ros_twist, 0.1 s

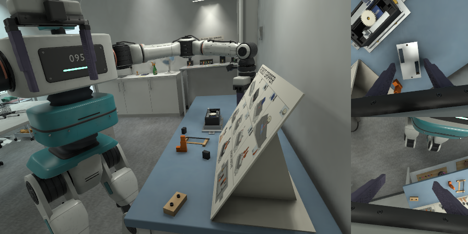R 300 -115 302, 0 0 -100, 0 100 0, 128. L 497 487 49, 0 0 -100, 13 99 0, 76. Base. Camera 811 -336 351, -62 72 -32, 78 62 -10

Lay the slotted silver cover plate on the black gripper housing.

right_twist: {linear: {x: 0.000, y: 0.000, z: 0.000}, angular: {x: 0.00, y: 0.00, z: 0.00}}
right_gripper: {position: 0.128}
left_twist: {linear: {x: 0.001, y: 0.002, z: -0.069}, angular: {x: 0.00, y: 0.00, z: 0.00}}
left_gripper: {position: 0.076}
cmd_vel: {linear: {x: 0.000, y: 0.000}, angular: {z: 0.00}}
